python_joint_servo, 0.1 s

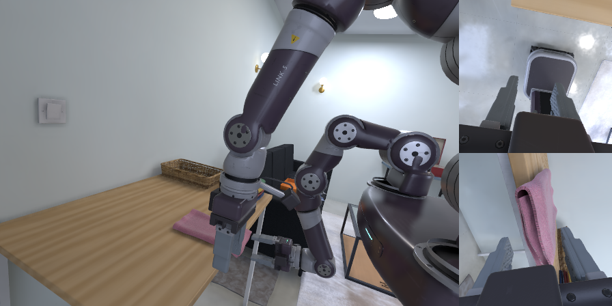R joints -2 81 66 59 1 -109 -89, 401 -180 4, 99 2 -15, 15 -1 99, 65. L joints -2 17 27 114 0 22 2, 377 175 203, 0 0 -100, -1 -100 0, 46. Torso joints 780. Base. Camera 262 519 463, 37 -91 -19, -90 -40 14
right.servo_j([-0.038, 1.421, 1.160, 1.034, 0.018, -1.898, -1.550])
right.gripper.move(0.065)
left.servo_j([-0.043, 0.298, 0.465, 1.995, 0.001, 0.378, 0.032])
left.gripper.move(0.046)
torso.move(0.780)
base.move(0.000, 0.000, 0.000)

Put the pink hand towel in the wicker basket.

right.servo_j([-0.036, 1.449, 1.165, 0.935, 0.016, -1.870, -1.552])
right.gripper.move(0.060)
left.servo_j([-0.043, 0.301, 0.467, 1.994, 0.001, 0.375, 0.032])
torso.move(0.781)
